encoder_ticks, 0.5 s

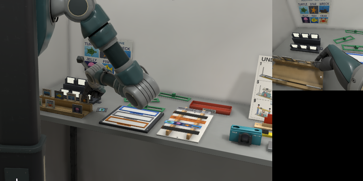R joints -5 39 -26 114 5 -47 88, 473 -139 71, 27 53 -80, 86 -50 -4, 0, tips 15 38 125, 16 53 126, 6 44 74, -10 40 66, -21 39 60. Torso joints 815. Base. Camera -1188 -323 651, 95 -2 -31, -1 -100 4
1986,2487,1753,3343,2109,1519,3053,0,15,38,125,16,53,126,6,44,74,-10,40,66,-21,39,60,815,0,0,2048

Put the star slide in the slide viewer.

1989,2493,1757,3361,2118,1501,3051,0,17,51,121,18,43,122,6,44,68,-10,40,61,-20,39,55,815,0,0,2048
